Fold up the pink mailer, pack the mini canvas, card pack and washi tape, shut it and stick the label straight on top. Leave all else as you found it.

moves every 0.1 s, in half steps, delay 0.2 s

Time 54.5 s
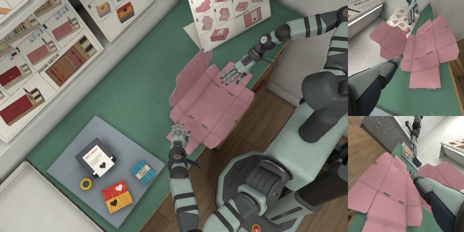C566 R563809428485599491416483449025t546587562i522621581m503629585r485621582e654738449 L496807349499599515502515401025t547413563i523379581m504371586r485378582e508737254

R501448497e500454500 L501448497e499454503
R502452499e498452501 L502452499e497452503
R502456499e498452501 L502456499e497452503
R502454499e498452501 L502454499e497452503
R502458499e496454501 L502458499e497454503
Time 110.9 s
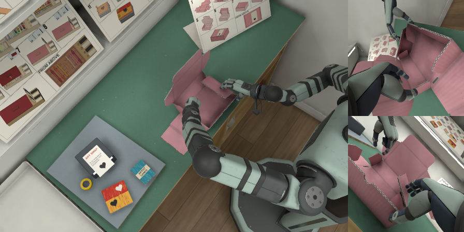C566 R551814411456589515426455549072t513499605i517585604m503580605r490576602e657792419 L503806389459588524449500414011t512477604i513443604m505464562r492466555e518714307

L485538512i500499500
L484546515
L486542514e496548517
L492524507e497532508
hold
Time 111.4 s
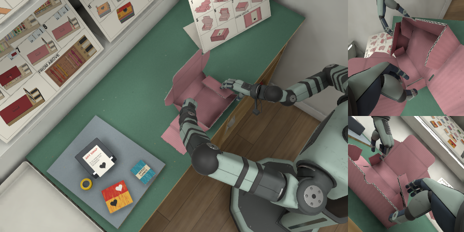C566 R551814411457589515425455549072t513499605i517585604m503580605r490576602e657792419 L499814392459588524449500414018t512482604i513439605m505464562r492466556e517723311

hold
Lt500498500i500503500
L502500499t500495500i500505500
Li500505500
Lt500496500i500506500
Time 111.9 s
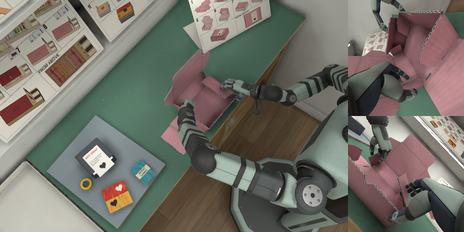C566 R551814411457589515425455549072t513498605i517585604m503580605r490576602e657792419 L498816392459588524449500414016t512481604i513441606m505464562r492466556e517725311

Lt500497500i500506500
Lt500497501i500506500
Lt500497501i500506500
Lt500496500i501506500
Lt500494500i501506500
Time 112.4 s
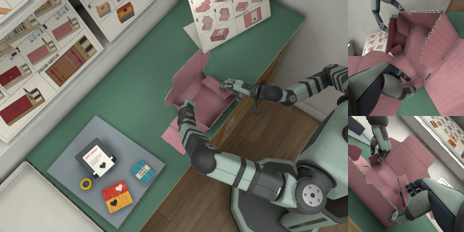C566 R551814411457589515425455549072t513498605i517585604m503580605r490576602e657792419 L498817392459588524449500414006t512475605i513449606m505464562r492466556e517725312

Lt500494499i501506499
Lt500494500
Lt501493498i501507498
Lt503478491i504521490m500500498r500500498
Lt505465479i507533477m500500497
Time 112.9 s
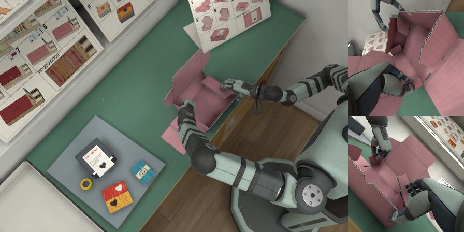C566 R551814411457589515425455549072t513498605i517585604m503580605r490576602e657792419 L498817392459588524449500414000t512470605i514457605m505464563r492466556e517725312

Lt507460472i510537469r500500497
Li509536469m500500497
Lt507459472i509537470m500500497r500500498
Lr500500498
Li509537469m500500497r500500498
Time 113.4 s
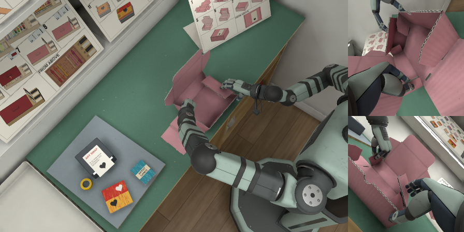C566 R551814411457589515425455549072t513498605i518585604m503580605r490576602e657792419 L498817392459588524449500414000t512468604i514460605m505463558r492466552e517725312

L501496497
L500494496t508461473i510539468m500500498r500500498
Lm500500498r500500498
L501498497500500500500
Lm500499498r500499498
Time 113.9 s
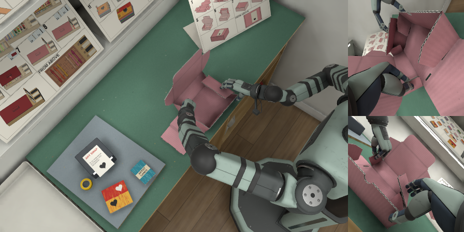C566 R551814411456589515426455549072t513498605i518585604m503580605r490576602e657792419 L498816392459588524449500414000t512467604i514459605m505463555r492466549e517724311

hold
L508502493
L518508485
L522514481r500499499
L524518480
R501500497 L522524481
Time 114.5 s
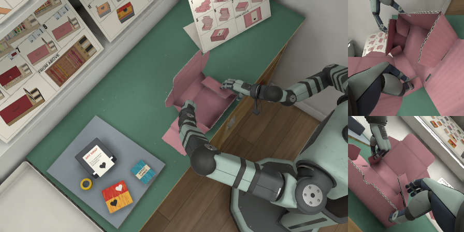C566 R551814411457589515425455549072t513498605i518585604m503580605r490576602e657792419 L500817390459588524449500414000t512467604i514459605m505462553r492465547e516724310

L519526482
L512530487
L506532493
L500528496
Rt500499500m500501500r500506500
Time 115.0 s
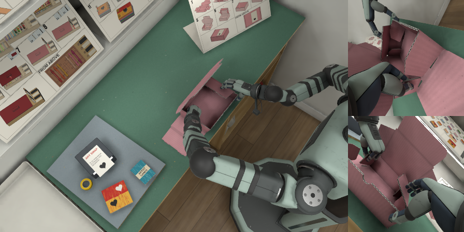C566 R552813411457589515426455549071t513499605i517584604m503581605r490576602e657792419 L504822387459588525449501414000t511467604i514459605m505462553r492464547e516727309

L495518498
hold
Rt500499500
Rt500499500i501497501 L495518498
Ri501496501 L495520498
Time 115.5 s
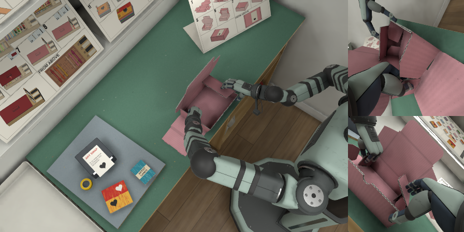C566 R552813410456589515426455549072t513498605i517584604m503581605r490582602e656792419 L505823387459588525449501414000t511467604i514459605m505462553r492464547e516728310

L495520498
Ri502495502 L495520498
R498500501500500500500 L498502501500500500500
hold
Ri502495501
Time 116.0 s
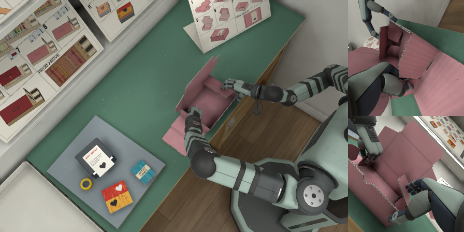C566 R552813410456589515426455549073t513497605i517583605m503581605r490582602e656792419 L505824387459588525449501414000t511467604i514459605m505462552r492464547e516728310

hold
hold
L501512497
L501518497
Ri500497500 L501518497
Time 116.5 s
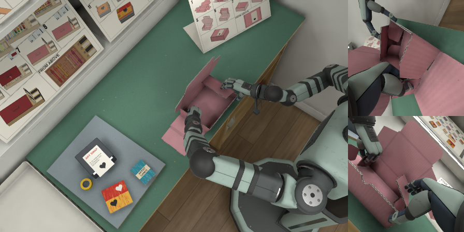C566 R552813411456588516426455550072t513497604i518581606m503581605r490582602e656792419 L505823387459587526449501414000t511467604i514459605m505462553r492464547e516728310

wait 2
R499502498
L499518496
L499520496
L499524496
hold
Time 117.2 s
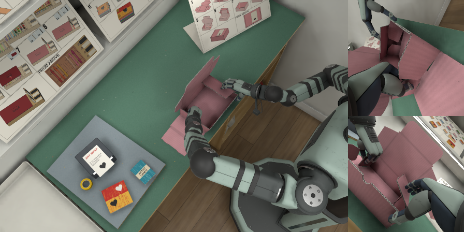C566 R552813411456588516426455550072t513497604i518582605m503581605r490582602e656792419 L505824387459587526449502414000t511467604i514459605m505462552r492464547e516728310

Ri500496501
hold
hold
R486502501500494496500t500499500m500501500r500501500
R475502503503490492500
R469502503505488490500i502497500
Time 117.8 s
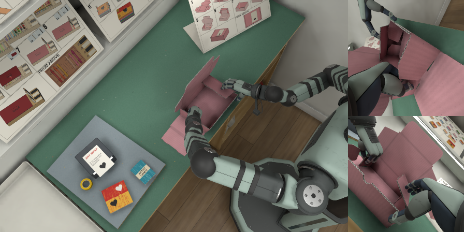C566 R551813410457589515425455548072t513497604i517581605m503582605r490582602e656792419 L505824388458587526449502414000t511467604i514459605m505462552r492464547e516729310

R469502503504488488500i502499500
R475506501502486482500i502500500
R483512500497482475500t500503501i501501501
R487516501494482472500i501501500e465500499
R490518502493486471500t501504501i501501500e448494503
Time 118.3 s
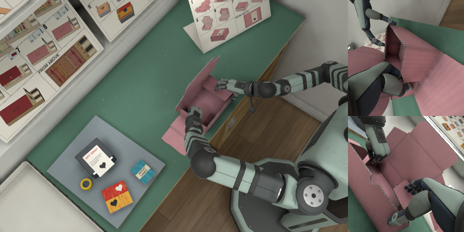C566 R545814411467594513414465537076t512493604i518581606m503582605r490583602e651790421 L505824388458587526449502414000t511467604i514459605m505462552r492464547e516729310

R491518504492488469500t501504501i500501500m501500500e431488503
R491520505489492466500t500504500e419484501 Li510538469
R492522507484500465500t500504500e417474502
R496522512481510469500t499504500i499501499e426464507
R499522515478518470500e437456514
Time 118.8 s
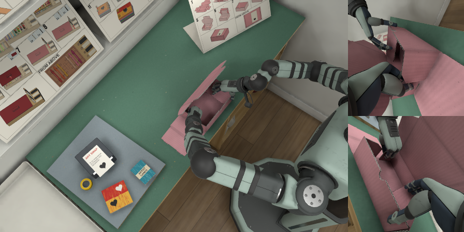C566 R544818411492600503405492531074t514496604i518582606m504583605r490585602e635786422 L505824387458587526449502414000t511467604i514459605m505462552r492464547e516729310

R503524518476524473500e445452517
R501522519480522476500r498497501e456456515
R501514514488514485500t498504501r498496501e475474508
hold
Rr497495501
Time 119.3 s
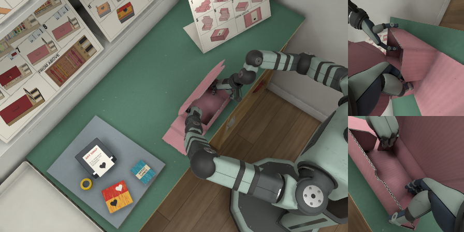C566 R545822413511598487412516544075t513495604i518583605m504583605r492586601e623777425 L505824387458587526449502414000t511467604i514459605m505462552r492464547e516729310

Rt500505502r497494501
R503508507499498498500t500506502
R511510511503486503500r496493502e528490521
R518512514508474510500t500509502r496493502e551480536
R524514517511466511500r496493502e561482536
R526514518511464511500r495492501
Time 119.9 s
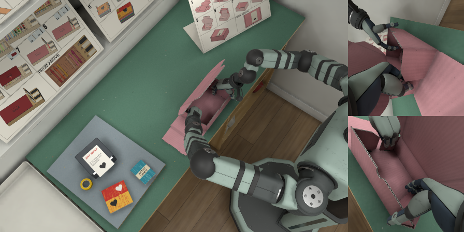C566 R547823413509599491407512535075t514496605i518583605m504583605r491586602e628774429 L505824387458587527449502414000t510467604i514459605m505462552r492464547e516729310

R526512518509466512500r495491501
R524512518508466510500t499498499i500496500m500497500r497494501
R519512522505464507500t500495499i500493500m500495500r500493501 L500522496
R512510525501464502500t500495499i500493500m500495500
R505508528500468500500i500493500m500495500r500497501e504492505
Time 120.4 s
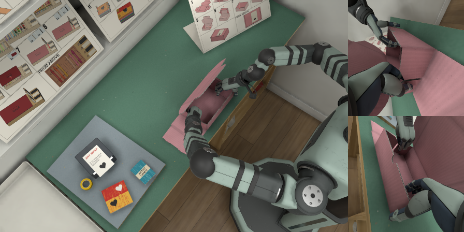C566 R551825417501600500400501503069t513498605i518579605m504580605r489588601e641772434 L505824388459587527449502414000t509466603i514459605m505462552r492464547e516729310

R498506529499472498500i500493500m500495500e494494502
R498506529499476498500i500494500m499500500
R498506529499480498500i500494500
R500506522500488500500i500494500
R499506515502494499500i500495500r498498501
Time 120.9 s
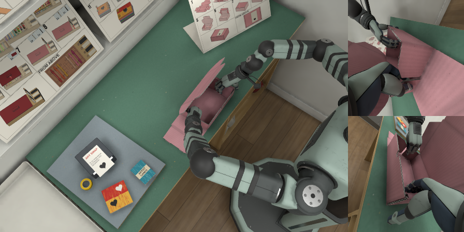C566 R551825422500600500403500476066t513495605i518569605m504579605r491588601e640770435 L505824388459587527449502414000t509466603i514459605m505462552r492464547e516729310

R499506515501498497500t500505501i500498500m499498500r498497501
R498506516501498497500t500512502i500494500m499496500
R498504516t500519501i499491499m499494500r499496501
R499506515499498498500t500515501r499496501
R501506514499498498500t500511499i499491499m499494500r499496501
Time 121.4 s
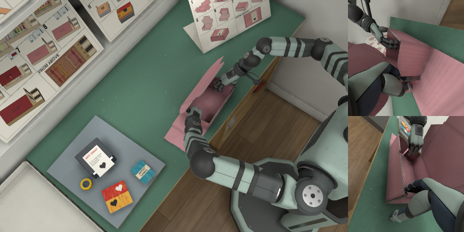C566 R550825424500600500404500471053t513506606i518566605m504577605r491587602e638769435 L505824388459587527449502414000t509466603i514459605m505462552r492464547e516729310

R501506514502498499500t500506499i500491499m499493500
R501506514502498499500t500505499i500491499
R501506514501498497500t501511496i499483497m500485499r499498500
R501506513501498497500t501511497i499483498m500485499
R501506513501498497500r500498500
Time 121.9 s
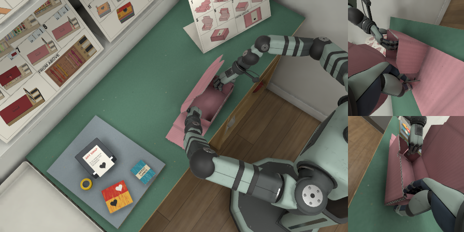C566 R549826426500600500405500468034t513519605i518559605m504572605r490583602e637768436 L505824388459587527449502414000t507466603i514459605m505462552r492464547e516729310

R501506514501498497500i499488498m499490499r500498500
R502508516501498497500t502511497r500498500
R502508516502498499500r500498500
R502508516502498499500t503512497r500498500
hold
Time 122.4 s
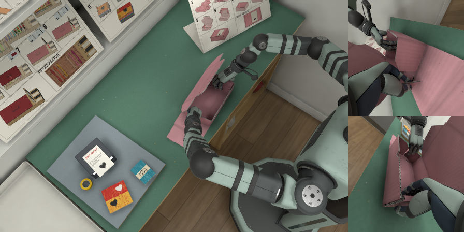C566 R548825427500600499407500464031t512518604i518556606m504568606r490580602e635767436 L505824388459587527449502414000t506466603i514459605m505462552r492464547e516729310

hold
Rr500498500
hold
R504508509502500499500t504519495i499486495m499490498r500497500
R501508508504490500500t506532488i499478491m500485497r500494500
R501508508507480502500t507538483i499474489m500483496r500493500
R499508509508476503500t507539482i498472488m500481495r500493500 L500520496
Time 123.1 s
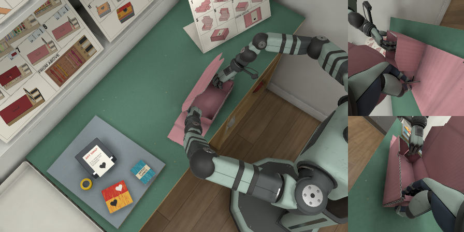C566 R548826428499600500408499461030t512519604i518555605m504567606r490577602e634766436 L505824388459587527449503414000t506466603i514459605m505462552r492464547e516729310

R498508505508474503500i498472488m500482495r500493500e483498496
R496508506508474503500t506536481i499472487m500485495r500493499 L500522494
R495508504508474503500t505536481m500488496r500493499
R495508504508474505500r500493499
R495508504507472506500 L500524494
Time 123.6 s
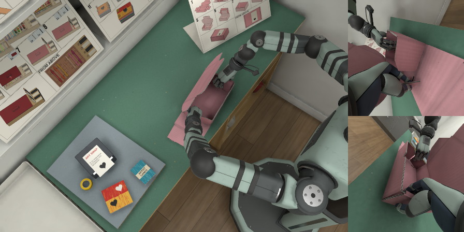C566 R548826429495600505419498441019t514523603i517552605m504559605r490566602e630764435 L505825388459587527449503414000t506466603i514459604m505462552r492464546e516729310

R493508503507472506500t502535482m500492497r500495500
R493510503508472505500r500495500
R491510504508472505500e475480497
R491510504508472505500t499534482i499473486m500496498r500496499e474474499 L500526494
R491510504508472505500r500496499e473474498
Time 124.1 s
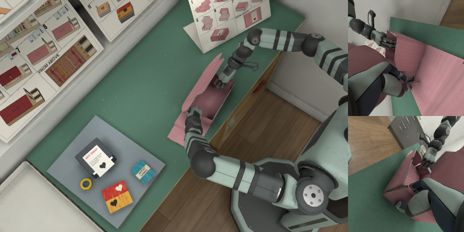C566 R547826429488599508437498423017t518524603i518552605m504554604r490557601e626760435 L505825388459587527449502414000t506466603i514460604m505462552r492464546e516730310

R491510504507476506500e478478498
R491510504504486505500t496533483m500498500r500497500e484490498
R493510503503494501500
hold
Rt494533483i500472486r500498500
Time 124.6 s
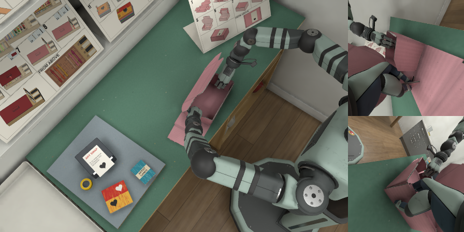C566 R546826430482598509452499412015t520525603i516552605m504553603r490552600e622755435 L505825388459587527449502414000t505466603i514460604m505462552r492464546e516730310

hold
Lt513462474i509537469
Rt493533483m500499500r500498500
hold
hold
Rt493533483r500497499
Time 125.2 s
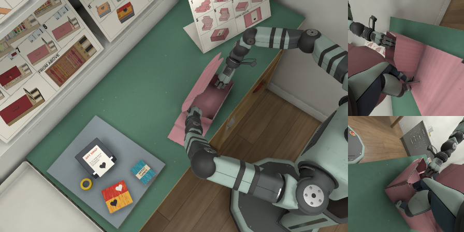C566 R546826430483598509452500412015t518524603i516551605m504553603r490551601e622755435 L505825388459587527449502414000t505465602i515460604m505462552r492464546e516730310

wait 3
Rt493533483i499472485r501497499
hold
hold
R494510500
hold
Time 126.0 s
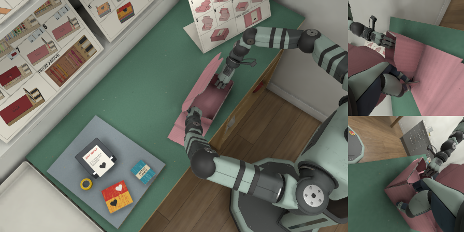C566 R546826430483598509451500413015t513524603i518551605m504553603r490550601e622755435 L505825388459587527449502414000t504465602i515460604m505462552r492464546e516730310

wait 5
Rm500501500r500496499
hold
hold
Rt496532484i498474486m500493497r500497499
hold
hold
Rm500497499
hold
hold
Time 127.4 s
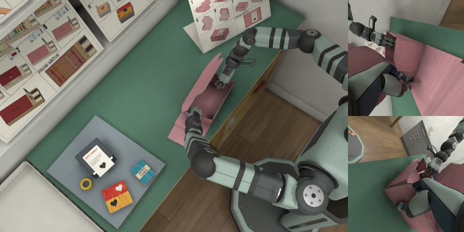C566 R546826430483598509451500413014t513524603i518550604m504551603r490549601e622755435 L505825388459587527449502414000t504465602i515460604m505462552r492464546e516730310

hold
R496508501t497518494i499486495m500499499r500499499
R498508501503496501500t501500500i500499500m500499500r500499500
Rt500499500i500501500m500501500r500501500e499492503
hold
R501506502500498500500t499500499i500500499m500502500r500502500
R501504502500498500500i500501500r500502500
R497502503500498500500t499499500m500502500r500502500e491490499
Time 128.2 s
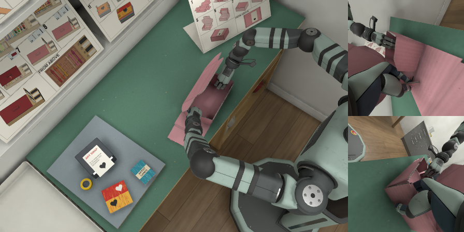C566 R546827430482598510453500412019t513521603i517553605m504552603r490551601e622754436 L505825388459587527449503414000t504465602i515460604m505462552r492464546e516729310

R490502508t500499500m500502500e481486496
R481502512r500501500e473484491
R475502514e464490484
R473500515i500499499m500499500e459494482
R473500515i500498499e457492478
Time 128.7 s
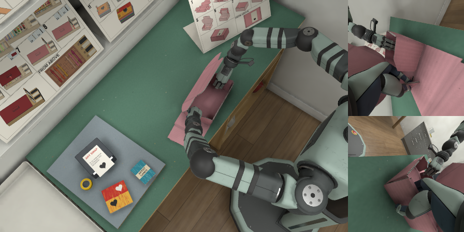C566 R543827432482598509454500411023t513520603i517555605m504555603r490553601e617751434 L505825388459587527449502414000t504465602i515460604m505462552r492464546e516729310

R473502515m500498500e456492474
R476500516e457496472
R487500510e474500482
Re489500494
hold
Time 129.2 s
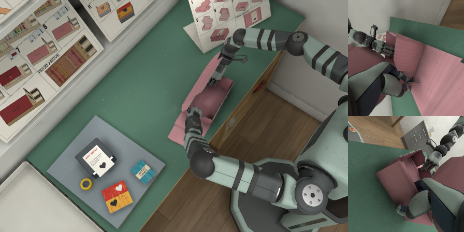C566 R537827435482598509454500411022t513520603i518555605m504553603r490553601e608750428 L505825388459587527449503414000t504465602i515460604m505462552r492464546e516729310

Ri501498499
R500502500t500499501i500502500m500504502r500502501
Rt500502502i500502501r500498501
R501502502t500503501i499503501
Rt500504501r500497501
Rt500506500i500501500r500501500
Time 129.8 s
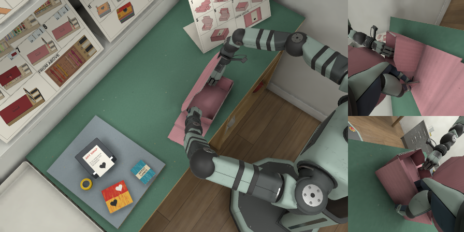C566 R537827435482598510454500411024t513521604i518557605m504557605r490553602e608750428 L505825388459587527449503414000t504465602i515460604m505462552r492464546e516729310

Rt500503500
Rt501516495i500490498m500496499r500497499
Rt503531486i499481494m500491497r500496499
Rt506540476i499475490m500488495r500494498 Lt514463475i509537470
Rr501493498e501496502
Rt505539476i499476489m500489496
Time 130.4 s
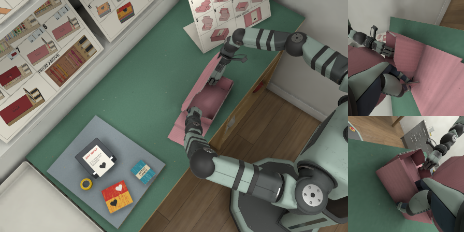C566 R537827436482598510454500411016t513526604i517555605m504555604r490553602e608750428 L505825388459587527449503414000t504465602i515460604m505462552r492464546e516729310

R497500497500498500500t505537477i498479490
R497502497r500495498e497496499
Rr500494498
R497500499
R497500499
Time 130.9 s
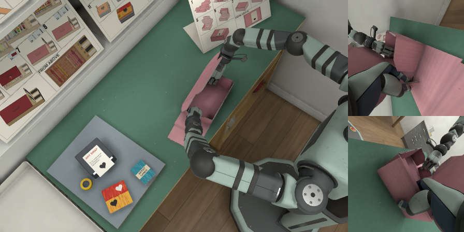C566 R537827436482598510454501411011t513529603i517552604m503552604r490550601e608749429 L505825388459587527449502414000t504465602i515460605m505462552r492464546e516729310

hold
Re500498500
R498502501
hold
hold
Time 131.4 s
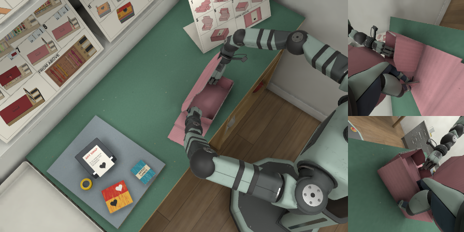C566 R537827436482598510454501411011t513529603i517552604m503552604r490550601e609748429 L505825388459587527449502414000t504465602i515460605m505462552r492464546e516729310

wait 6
Rt503531484i500483493m501494498r500496499 L500522496t507479491i504522488m500500501
Rt502524489i500487495m501496498r500497499 L500520496t500499500i500501500
Rt500516494i499491497m500498499r500498499 L498518494t501500500i500499500
R500500500501500502500t500512496i499494498m500499500r500497499 L499512496t502500500i500499500
R501498497503502514500t500509497i499496499m500500501r500498499e536494527 L499506496t503499499i500498500
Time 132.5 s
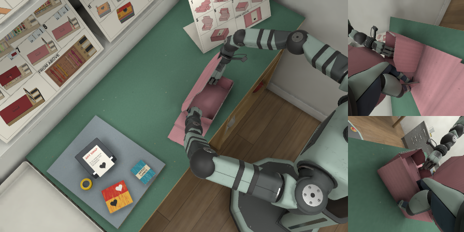C566 R537827436482598510454500411011t513528603i518552604m504552604r489551602e609748429 L505826387459587526449502414000t502468603i515460605m505461551r492464546e516730310

R503494497506504528500t500507498i500497499m500501500 L499502496t503499500i499496501
R505490496507504536500t500506499i500498500m500501500 L501498497t504502500i498489501r500501502
R503490497506504538500t500505499r501498500 L501496497t509507501i498482499m500501504r500502506
R503492497503504535500t500504499i500499500r501499500 L499494498t511511501i499482499m500502506r500502506
R503494497500504532500r500498499 L501486497i499489500m500501507r500501506
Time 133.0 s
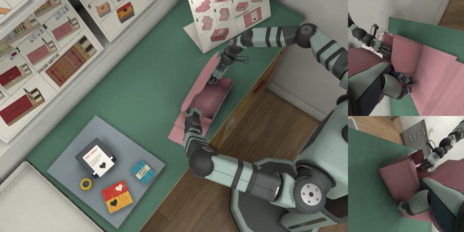C566 R536826436464592514453495412014t512527604i517553605m504554604r489551602e624749438 L505826387459588525449501414000t504471603i514456605m505462553r492464547e516729310

R504496499487502528500i500498499m500499500r500497499 L515452490t503504501m500500504r500500505
R504498500476500522500 L524420480501498497500t500500501m500499503
R504506500478500515500i500498500r500498499 L521422470503486492500m500500502r500500502
R504512499484500508500i500499500r500497499 L508446465504474488500
R501520497491500505500 L495472465504470483500t500499500m500500501e493490454
